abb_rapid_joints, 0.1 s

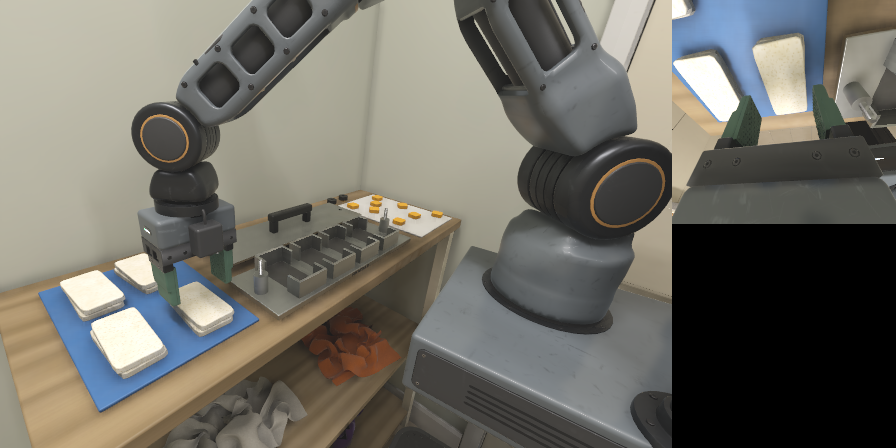R joints -36 36 98 0 46 41, 449 282 921, 0 0 -100, -10 -100 0, 61. Torso joints 523. Base. Camera 110 482 1164, 49 -78 -38, -83 -56 7
MoveAbsJ [-35.9,36.1,98.2,0.0,45.6,41.4], vmax, fine, tool0;
g_MoveTo 61.0;
Set_torso [523.2];
Set_base [0.0,0.0,0.0];

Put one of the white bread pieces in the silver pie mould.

MoveAbsJ [-35.3,39.5,97.4,0.0,42.9,40.8], vmax, fine, tool0;
